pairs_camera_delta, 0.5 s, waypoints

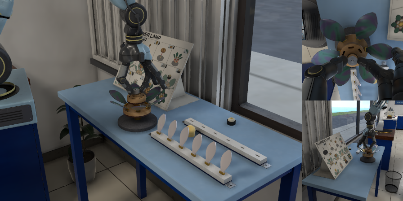R -56 -47 1339, 2 92 40, 88 -20 42, 20, tips 0 -23 176, 30 99 175, 0 21 177, -30 102 173. Base. Camera 640, -3 -92 -40

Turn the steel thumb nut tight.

position x=+1 y=-1 z=+0 rotation rx=+1.0 ry=+48.8 rz=+21.1 grip=-15 thumb thumb_x=+0 thumb_y=+8 thumb_z=-3 index index_x=+0 index_y=-2 index_z=+1 middle middle_x=+0 middle_y=-12 middle_z=-4 ring ring_x=+0 ring_y=-2 ring_z=+1 | base forward=+0 left=+0 turn_left=+0.0
